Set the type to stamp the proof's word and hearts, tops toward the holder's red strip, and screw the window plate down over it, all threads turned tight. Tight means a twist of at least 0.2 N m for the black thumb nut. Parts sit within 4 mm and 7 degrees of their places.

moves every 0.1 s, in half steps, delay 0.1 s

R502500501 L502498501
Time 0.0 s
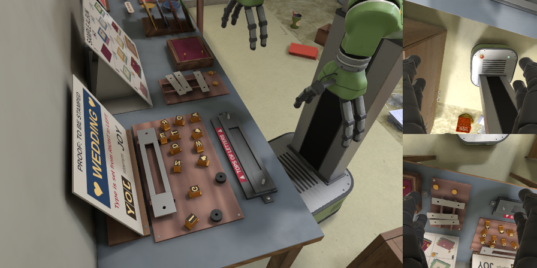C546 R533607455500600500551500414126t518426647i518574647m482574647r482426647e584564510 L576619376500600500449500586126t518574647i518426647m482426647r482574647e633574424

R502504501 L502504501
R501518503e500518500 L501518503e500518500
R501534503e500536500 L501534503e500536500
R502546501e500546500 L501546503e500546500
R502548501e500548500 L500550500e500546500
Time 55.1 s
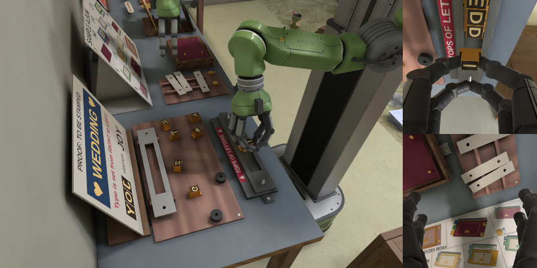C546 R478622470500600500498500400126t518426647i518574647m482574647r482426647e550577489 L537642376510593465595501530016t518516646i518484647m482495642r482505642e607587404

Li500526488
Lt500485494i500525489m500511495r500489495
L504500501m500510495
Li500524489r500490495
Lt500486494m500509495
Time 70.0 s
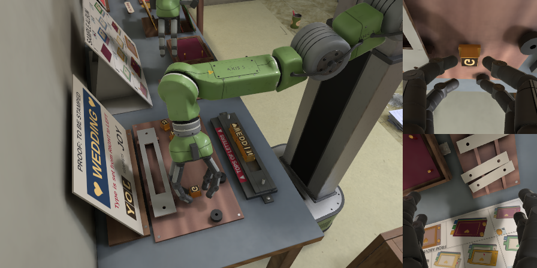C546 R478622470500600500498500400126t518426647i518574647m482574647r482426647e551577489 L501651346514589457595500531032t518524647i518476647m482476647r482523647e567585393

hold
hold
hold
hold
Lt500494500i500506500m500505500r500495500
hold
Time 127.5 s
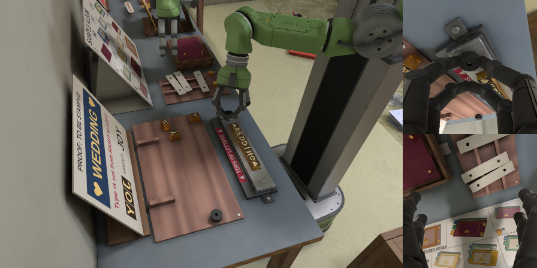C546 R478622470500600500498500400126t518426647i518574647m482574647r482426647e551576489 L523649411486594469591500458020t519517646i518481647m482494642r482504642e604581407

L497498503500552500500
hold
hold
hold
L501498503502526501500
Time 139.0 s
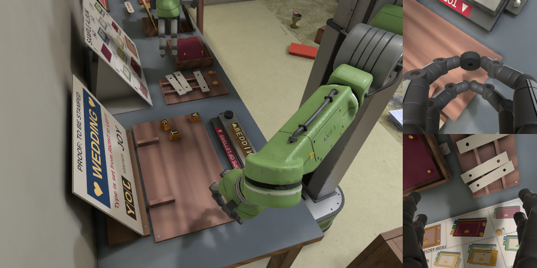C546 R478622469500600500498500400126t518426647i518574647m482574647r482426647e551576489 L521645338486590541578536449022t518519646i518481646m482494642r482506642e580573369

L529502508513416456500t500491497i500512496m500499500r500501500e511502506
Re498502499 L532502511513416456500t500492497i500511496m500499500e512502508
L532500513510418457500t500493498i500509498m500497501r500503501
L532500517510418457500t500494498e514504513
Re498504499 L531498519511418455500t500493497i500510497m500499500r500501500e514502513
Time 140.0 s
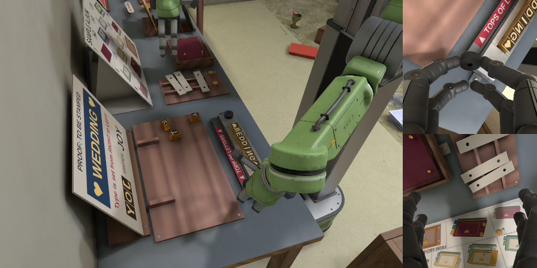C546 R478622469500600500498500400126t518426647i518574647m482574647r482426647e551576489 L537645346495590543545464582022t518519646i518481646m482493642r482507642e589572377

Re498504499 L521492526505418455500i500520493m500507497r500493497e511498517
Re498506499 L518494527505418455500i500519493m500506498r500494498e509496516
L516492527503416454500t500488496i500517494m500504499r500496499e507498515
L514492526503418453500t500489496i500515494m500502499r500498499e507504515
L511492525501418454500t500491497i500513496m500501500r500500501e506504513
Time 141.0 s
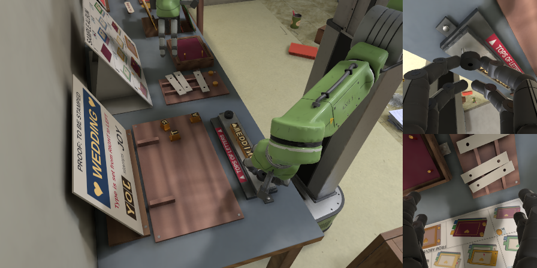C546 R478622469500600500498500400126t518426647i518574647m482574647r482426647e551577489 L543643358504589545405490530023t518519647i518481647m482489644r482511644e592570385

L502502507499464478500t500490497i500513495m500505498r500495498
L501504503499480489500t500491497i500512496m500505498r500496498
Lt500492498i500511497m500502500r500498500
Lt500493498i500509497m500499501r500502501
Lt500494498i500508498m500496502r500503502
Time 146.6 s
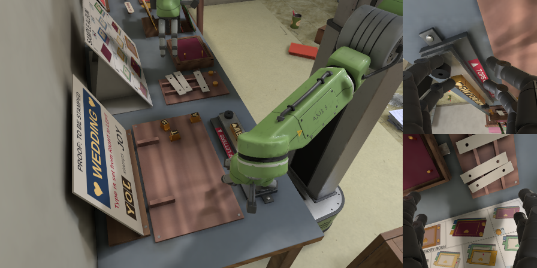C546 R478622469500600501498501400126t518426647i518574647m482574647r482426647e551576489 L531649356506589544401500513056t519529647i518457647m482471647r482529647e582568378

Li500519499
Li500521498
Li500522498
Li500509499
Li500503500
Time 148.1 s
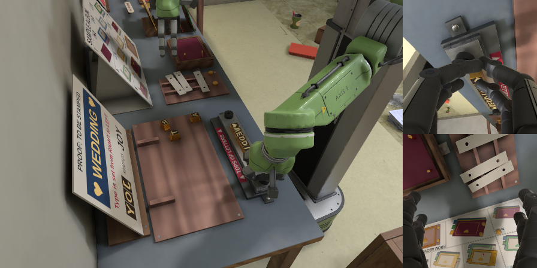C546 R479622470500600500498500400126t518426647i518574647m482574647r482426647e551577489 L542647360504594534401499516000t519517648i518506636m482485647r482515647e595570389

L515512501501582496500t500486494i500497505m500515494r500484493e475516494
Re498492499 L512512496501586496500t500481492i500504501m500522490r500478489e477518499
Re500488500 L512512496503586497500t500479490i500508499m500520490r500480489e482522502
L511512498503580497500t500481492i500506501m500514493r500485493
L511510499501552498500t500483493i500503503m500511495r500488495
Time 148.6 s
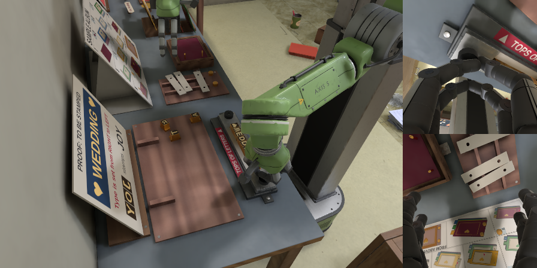C546 R478622470501600500498500400126t518426647i518574647m482574647r482426647e551575489 L545647359526594522439499579000t519515647i518506636m482494643r482505643e590574390

Lt500485494i500500504m500509496r500491496
Lt500487495i500498505m500506498r500494498
Lt500489496i500495506m500503499r500497499
L506512502t500491497i500493507m500501500r500499500
L507514498504500495500t500496498i500487509m500496501r500504501
L508514494504500493500t500505499i500474510m500486502r500515502
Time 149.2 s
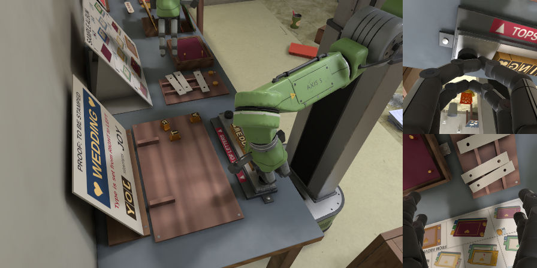C546 R478622470500600500498500400126t518426647i518574647m482574647r482426647e551575489 L546647359529594517451499587000t519516648i518506636m482492644r482506644e590574390

L506514496504500489500t500512499i500466510m500480502r500521502
L506512496505500485500t500512499i500461511m500483502r500519502
L506510496508500484500t500508500i500455513r500511501
L508512496507500485500i500452512
L511514498504500489500i500448512
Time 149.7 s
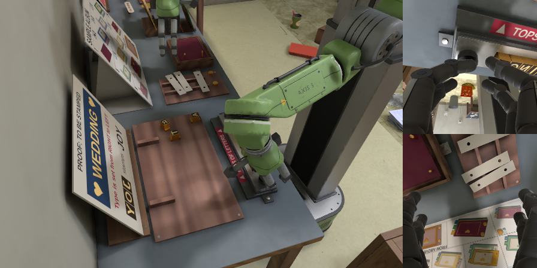C546 R478622470500600500498500400126t518426647i518574647m482574647r482426647e551575489 L545647358536591522452498588017t519529647i518497636m482473647r482528647e584572386

L515516499i500446510
Li500446509
Li500448506
L513522498504498495500
Li500452504
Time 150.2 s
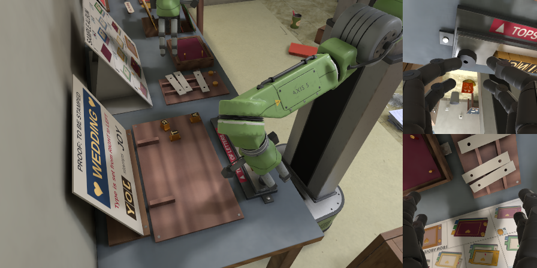C546 R478622470500600500498500400126t518426647i518574647m482574647r482426647e551576489 L545647358539590521452500588050t519529647i518464646m482472647r482528647e583573385

Li500510500
Lt500499500i500530501
L505494504i500531501
L505484504
L502476501i500508499
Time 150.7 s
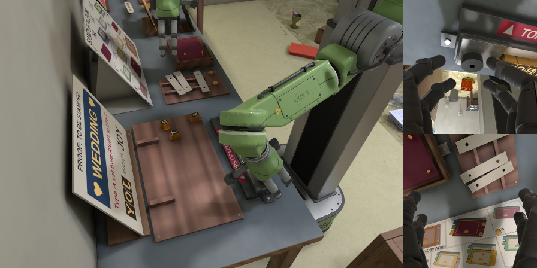C546 R478622469500600500498500400126t518426647i518574647m482574647r482426647e551575489 L547648357540589523451499587047t518529647i518466647m482472647r482528647e583572385

L503476499
L503482499
hold
hold
hold
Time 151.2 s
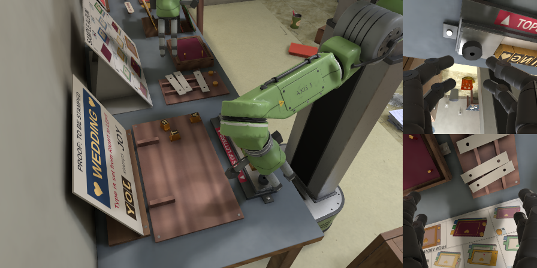C546 R478622469500600500498500400126t518426647i518574647m482574647r482426647e551575489 L547644357540589523451499587042t518529647i518471646m482472647r482528647e583570385

L497508501498502499500
L495516502497504501500
L496518501
L501514496
L508508488
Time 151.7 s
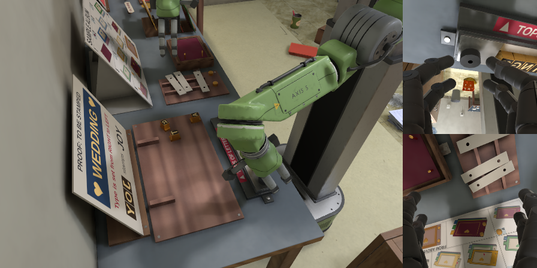C546 R478622470500600500498500400126t518426647i518574647m482574647r482426647e551575489 L546648357540589522453500588042t518529647i518471646m482472647r482528647e583572385

L517502481
L534500488
L547500497
L543500485t500495499
L527500469t500494499
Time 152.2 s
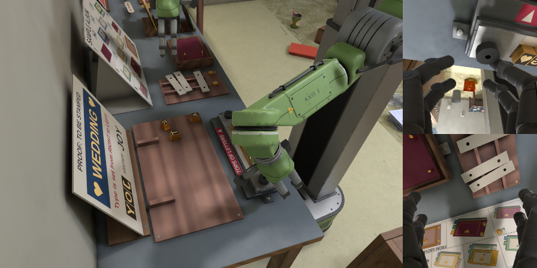C546 R478622470500600500498500400126t518426647i518574647m482574647r482426647e551575489 L554648354540589522453499588046t518532647i518471646m482472647r482528647e588573386

L499498460t500494499
L474498459t500494499
L455500472498500499500
L448502491t501501500
L459500514t500503500
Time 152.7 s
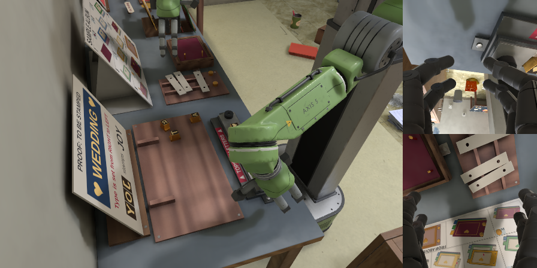C546 R478622469500600501498501400126t518426647i518574647m482574647r482426647e551575489 L547648346541589522453500588039t518525646i518471646m482472647r482528647e580572379

L478496533t500503501
L507496542
L532498543
L549500529
L559502512t499497499
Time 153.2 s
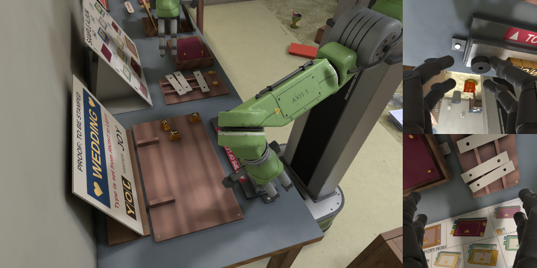C546 R478622470501600500498500400126t518426647i518574647m482574647r482426647e551575489 L548648355540589521453500588047t519533648i518471646m482472647r482528647e584571385

L549502487t499494499
L528500467
L499500460t500496499
L472500459
L454500474t501500500
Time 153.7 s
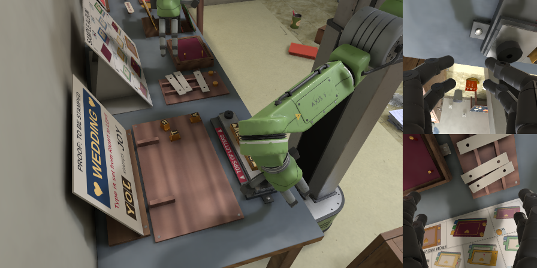C546 R479622469500600500498500400126t518426647i518574647m482574647r482426647e551575489 L553648347540589521453500588039t518525646i518471646m482472647r482528647e584572381

L449500493t501503501
L461498514
L481498531t500502500
L507498541
L530498542
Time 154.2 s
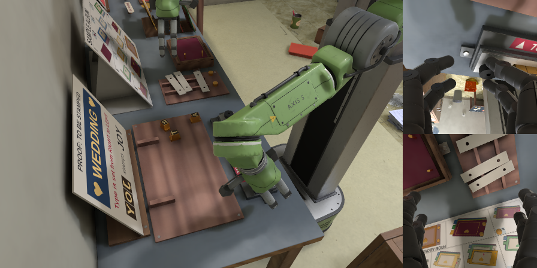C546 R478622469500600500498500400126t518426647i518574647m482574647r482426647e551575489 L544648351540589521453500588041t519528646i518471646m482472647r482528647e579570381

L547500529
L559502512
L549500487t499494500
L530500468t499494500
L499500460t499495500
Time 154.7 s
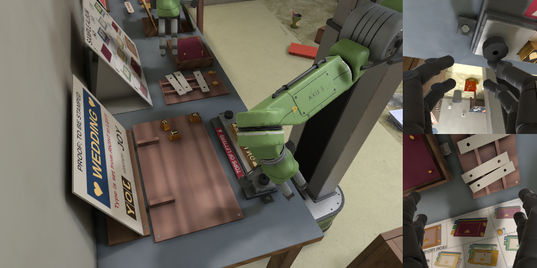C546 R479622470500600500498500400126t518426647i518574647m482574647r482426647e551575489 L555648352540589521453500588043t518529647i518471646m482472647r482528647e587571385

L472500459
L454500474
L449500493t501502500
L461498514t501503500
L481496531
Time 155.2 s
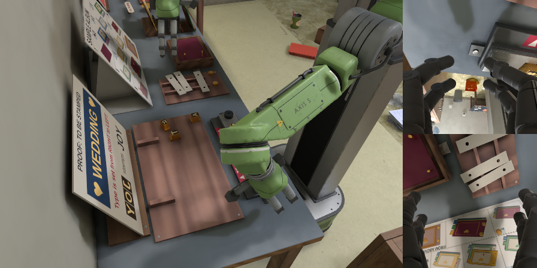C546 R478622469501600501498501400126t518426647i518574647m482574647r482426647e551575489 L545648347541589521453500588040t518527647i518471646m482472647r482528647e578569379

L507498541
L530498542t500501500
L549500529
L561502512
L551500488t499495499
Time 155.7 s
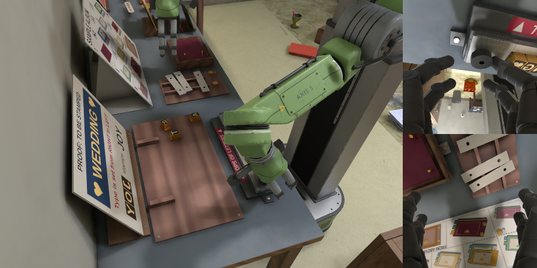C546 R478622470501600500498500400126t518426647i518574647m482574647r482426647e551575489 L551648355540589521453500588046t519533647i518471646m482472647r482528647e586569386

L530500468t500495499
L498500457
L472500459t500499500
L452500473t500501500
L446500492
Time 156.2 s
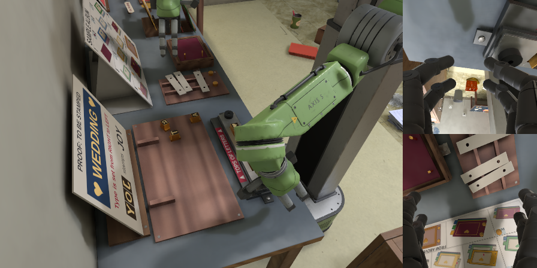C546 R478622469500600501498501400126t518426647i518574647m482574647r482426647e551575489 L550648346540589522453500588041t518527646i518471646m482472647r482528647e581569379

L461498514
L480498533
L507498542
L530498542
L551498530
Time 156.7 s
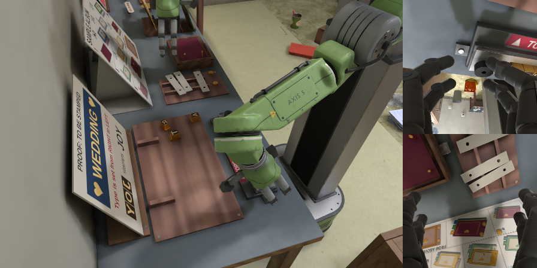C546 R478622470500600500498500400126t518426647i518574647m482574647r482426647e551575489 L545648353540589521453500588045t519532647i518471646m482472647r482528647e581568383

L563500513t499497500
L551500488t500494500
L528500467t500495500
L496500456t500499500
L470500458
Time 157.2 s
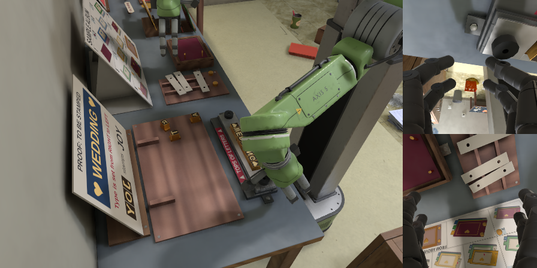C546 R479622470500600500498500400126t518426647i518574647m482574647r482426647e551575489 L555648349540589521453500588041t518528647i518471646m482472647r482528647e585569383

L452500473
L448500493t501502500
L459498516
L478496533
L509498543
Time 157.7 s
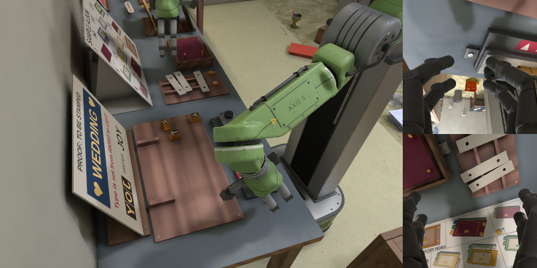C546 R478622469500600500498500400126t518426647i518574647m482574647r482426647e551575489 L543648349541589521453500588042t519529646i518471646m482472647r482528647e577568379

L532498543
L547498535
L552500526500500500500t498497500
L515500518497500508500t499495500
L477502513493500515500t499498500
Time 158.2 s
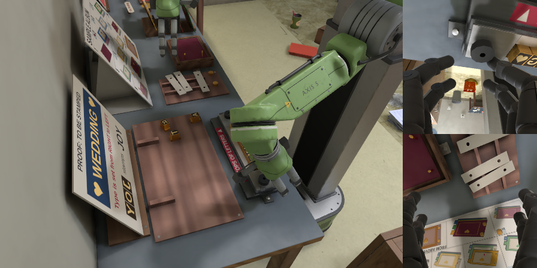C546 R479622470500600500498500400126t518426647i518574647m482574647r482426647e551575489 L551648357538590520453500588042t518529647i518471646m482472647r482528647e587567387

L468502506493500515500
L480502502494500511500t500501500
hold
L500498500
hold
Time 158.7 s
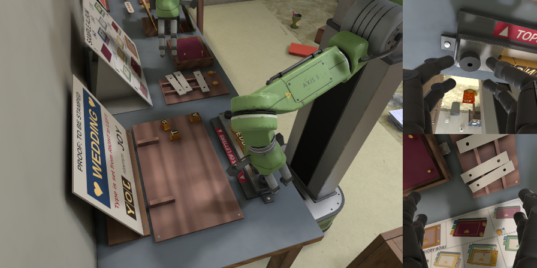C546 R478622469501600500498500400126t518426647i518574647m482574647r482426647e551575489 L546649358531594516453500588042t518529647i518471646m482472647r482528647e588568389

hold
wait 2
L502500501
hold
hold
L506500487506500487500
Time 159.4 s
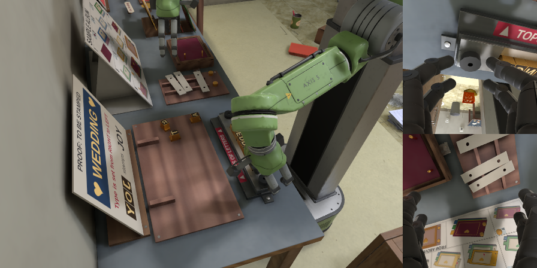C546 R478622470500600500498500400126t518426647i518574647m482574647r482426647e551575489 L546649358531594516453500588042t518529647i518471646m482472647r482528647e588568389

L514498477512500479500
L529496482510500484500
L546498495
L547498486t500495499
L531496470t500494499
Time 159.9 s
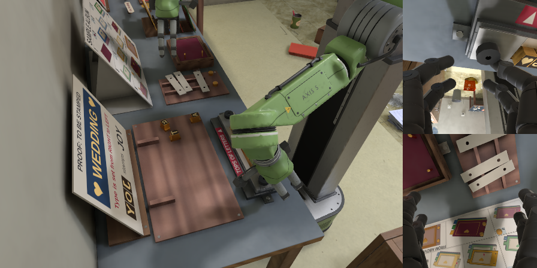C546 R478622470501600500498500400126t518426647i518574647m482574647r482426647e551575489 L554649354540589522453499588046t518533647i518471646m482472647r482528647e586567385

L501498460t500494499
L472500459
L451500471t501500500
L444500490
L459500516t500502500
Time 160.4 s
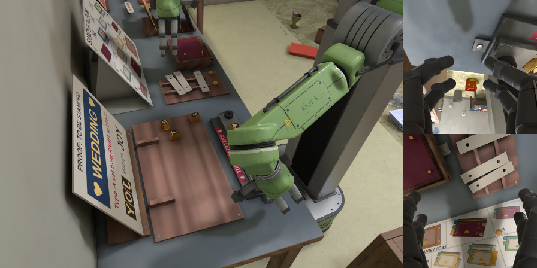C546 R478622469501600501498501400126t518426647i518574647m482574647r482426647e551575489 L547649345541589522453499588041t519527646i518471646m482472647r482528647e578568378

L480498535
L509496543
L534498543
L551500530
L561502512t499497500
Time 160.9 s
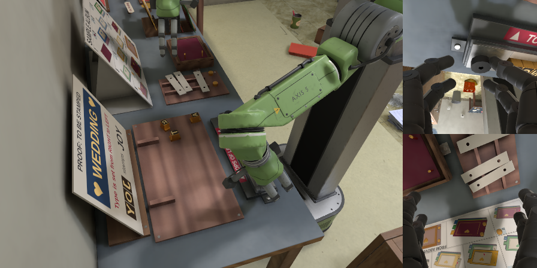C546 R478622470500600500498500400126t518426647i518574647m482574647r482426647e551575489 L549648355540589521453500588047t519533647i518471646m482472647r482528647e583568384

L549500487t499494500
L528500467
L498500457t500499500
L472500459
L452498473t501501500
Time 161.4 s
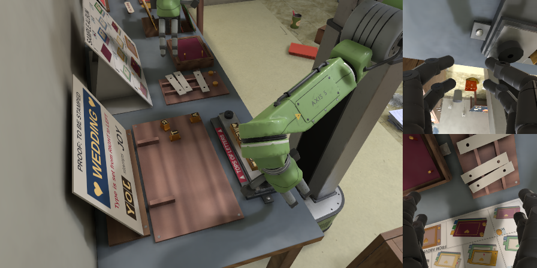C546 R479622469500600500498500400126t518426647i518574647m482574647r482426647e551575489 L553649347540589522453499588040t518527647i518471646m482472647r482528647e583568380

L446498492
L459498516
L478498533
L507498542
L532498543
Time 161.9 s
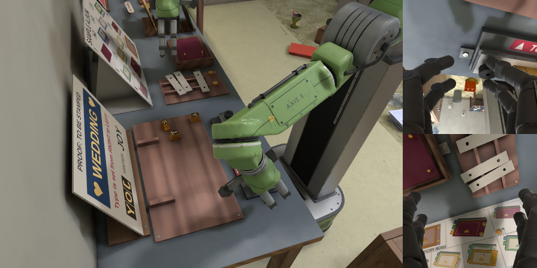C546 R478622469500600500498500400126t518426647i518574647m482574647r482426647e551575489 L544649351540589521453500588042t519528647i518471646m482472647r482528647e578568381

L549498536
L554500527500500500500
L515500518496500507500t499495499
L474502514493500515500t499498499
L468502506493500515500
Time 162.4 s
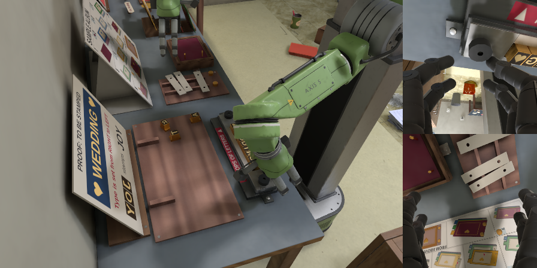C546 R479622470500600500498500400126t518426647i518574647m482574647r482426647e551575489 L549649358535592518453500588041t518528646i518471646m482472647r482528647e587568388

L481502500494500511500t500501500
L494500498
L500498500
hold
hold
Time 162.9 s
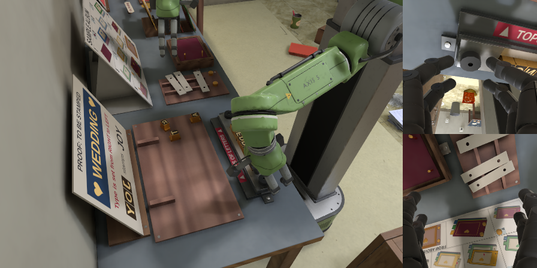C546 R478622470500600500498500400126t518426647i518574647m482574647r482426647e551575489 L546649357530594516453500588042t518529646i518471646m482472647r482528647e588568389

Lt500498500i500502500m500503500r500497500
Lt500492500i500508500m500509500r500492500
Lt500489500i500512500m500512500r500488500
Lt500489500i500512500m500512500r500488500
Lt500495500i500507500m500506500r500495500
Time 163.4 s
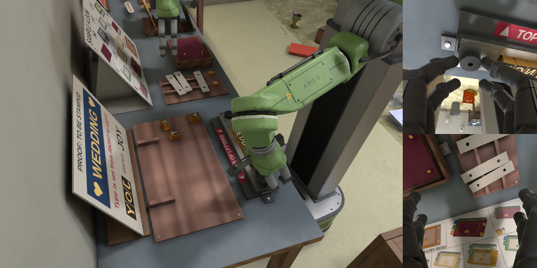C546 R478622470500600500498500400126t518426647i518574647m482574647r482426647e551575489 L546649357530594516453500588024t518520647i518480647m482482647r482518647e588568389

Lt500499500i500501500r500498500
L504500501t500486494i500520492m500517492r500483492
Lt500473487i500537480m500534480r500466480
Lt500465479i500547467m500541469r500459469
Lt500466480i500546468m500533475r500467475
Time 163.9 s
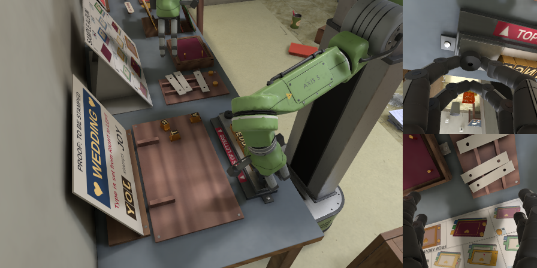C546 R478622469500600500498500400126t518426647i518574647m482574647r482426647e551575489 L546649358530594516453500588020t518518646i518482646m482496642r482505641e588568389

Re498498499 L502498501500506500500t500465480i500546468m500533475r500467476e501512503
L503498497500536500500
L504498493500566500500
L503498492500582500500
L503498492500586500500
